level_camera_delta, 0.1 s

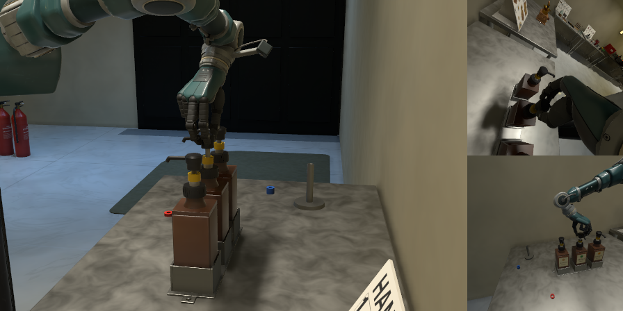R -52 243 1022, 1 100 -3, -46 -2 -89, 22, tips 15 28 124, 24 65 125, 5 66 125, -10 43 56, -22 42 51. Base. Camera 506, 0 27 96, 100 0 0

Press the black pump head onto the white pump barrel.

R500506500500500500485t502522493i498489497m500489496r500500500l500500500 B500500500
